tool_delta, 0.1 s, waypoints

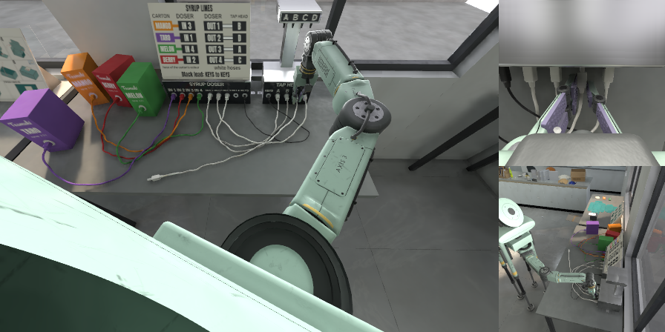R 225 479 695, 0 98 21, 100 0 -1, 15. Base. Head 24 57. Camera 544, 0 84 55, 100 0 0

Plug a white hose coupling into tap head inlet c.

R506500502499501502494 B500500500 E501499
